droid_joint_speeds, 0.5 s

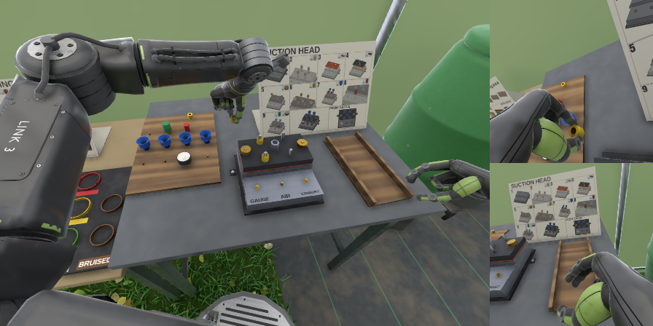R joints 2 61 12 99 -76 66 -170, 445 -351 104, -4 72 -70, 100 8 2, 37, tips 15 21 124, 23 73 125, 7 73 125, -10 40 66, -21 39 59. L joints 104 21 -102 84 69 -96 107, 579 135 152, -1 1 -100, -69 -73 0, 5, tips 16 -31 124, 17 -59 126, 7 -45 63, -10 -42 56, -22 -42 51. Torso joints 364. Base. Head 10 49. Camera 99 12 510, 65 12 -75, 18 -98 0

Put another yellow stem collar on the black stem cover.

[0.00, 0.00, 0.00, 0.01, 0.00, 0.00, 0.01, 0.61, 0.000, 0.000, 0.000, 0.000, 0.000, 0.000, 0.000, 0.000, 0.000, 0.000, 0.000, 0.000, 0.000, 0.000, 0.000, -0.02, -0.53, 0.06, -0.34, 0.03, 0.06, -0.12, 1.00, 0.000, 0.000, 0.000, 0.000, 0.000, 0.000, 0.000, 0.000, 0.000, 0.000, 0.000, 0.000, 0.000, 0.000, 0.000, -0.001, 0.000, 0.000, 0.000, 0.00, 0.00]
